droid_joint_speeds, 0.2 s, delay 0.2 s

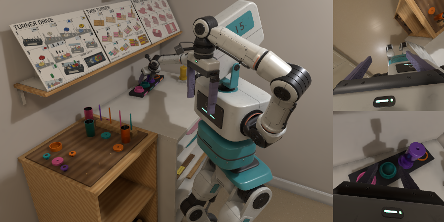R joints 77 120 -96 66 80 -42 -143, 87 -939 70, 10 -64 -76, -99 -16 0, 76. L joints 162 29 -108 91 -27 109 -117, 275 133 425, 0 0 -100, 0 -100 0, 128. Torso joints 318. Base. Camera 755 893 876, -37 -80 -48, -91 42 0

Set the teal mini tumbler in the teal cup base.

[0.09, 0.36, -0.11, 1.11, -1.33, 0.03, 1.29, 0.40, 0.00, 0.00, 0.00, 0.00, 0.00, 0.00, 0.00, 0.00, 0.001, 0.000, 0.000, 0.00]
